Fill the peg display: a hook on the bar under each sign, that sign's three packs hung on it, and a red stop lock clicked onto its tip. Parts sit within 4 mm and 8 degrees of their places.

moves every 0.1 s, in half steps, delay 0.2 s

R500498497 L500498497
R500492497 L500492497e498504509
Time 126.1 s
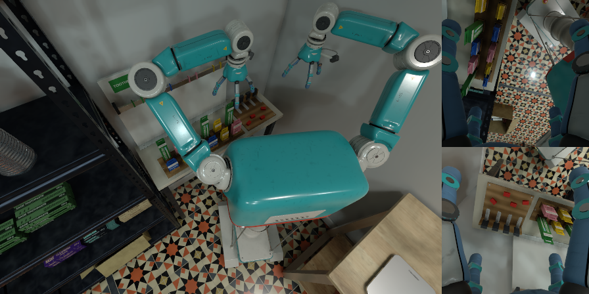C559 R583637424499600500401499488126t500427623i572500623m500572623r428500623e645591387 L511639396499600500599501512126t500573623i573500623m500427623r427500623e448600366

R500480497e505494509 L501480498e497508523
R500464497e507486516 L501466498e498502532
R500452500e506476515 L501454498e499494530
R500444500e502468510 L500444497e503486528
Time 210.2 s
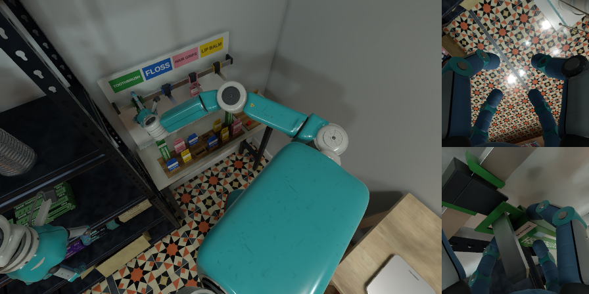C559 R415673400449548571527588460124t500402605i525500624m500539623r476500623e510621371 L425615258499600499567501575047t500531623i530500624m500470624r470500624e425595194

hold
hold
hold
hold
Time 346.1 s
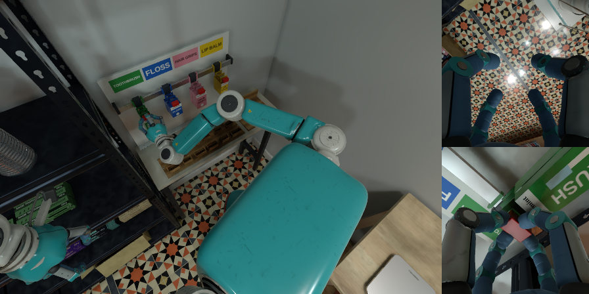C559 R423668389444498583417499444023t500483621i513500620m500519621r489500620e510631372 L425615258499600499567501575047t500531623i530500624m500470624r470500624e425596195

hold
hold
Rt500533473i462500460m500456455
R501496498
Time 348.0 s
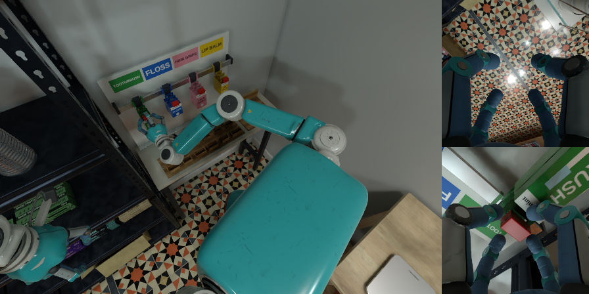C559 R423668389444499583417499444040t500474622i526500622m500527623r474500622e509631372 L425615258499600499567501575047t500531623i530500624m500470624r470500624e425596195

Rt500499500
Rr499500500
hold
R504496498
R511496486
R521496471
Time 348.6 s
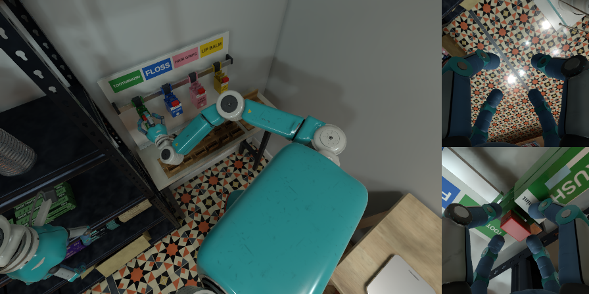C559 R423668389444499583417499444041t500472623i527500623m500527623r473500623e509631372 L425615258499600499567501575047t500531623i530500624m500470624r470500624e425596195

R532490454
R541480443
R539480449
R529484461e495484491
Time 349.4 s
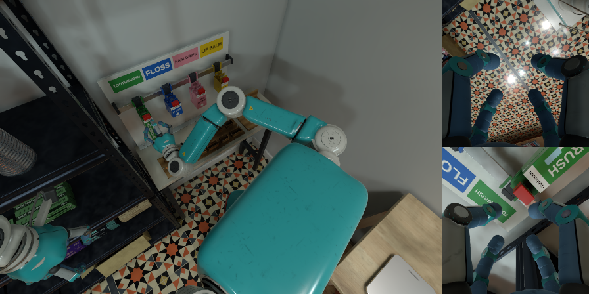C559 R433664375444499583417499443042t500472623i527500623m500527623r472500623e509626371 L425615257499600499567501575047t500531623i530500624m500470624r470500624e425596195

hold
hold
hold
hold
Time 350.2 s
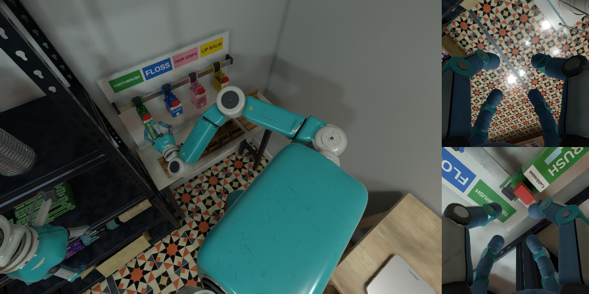C559 R433664375444499583417499444042t500472623i527500623m500527623r472500623e509626371 L425615258499600499567501575047t500531623i530500624m500470624r470500624e425596195

hold
hold
hold
hold
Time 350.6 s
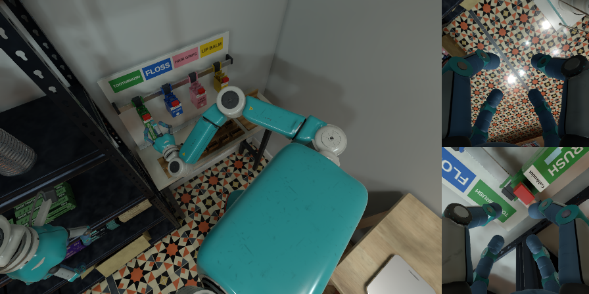C559 R433664375444499583417499444042t500472623i527500623m500527623r472500623e509626371 L425615257499600499567501575047t500531623i530500624m500470624r470500624e425596195

done
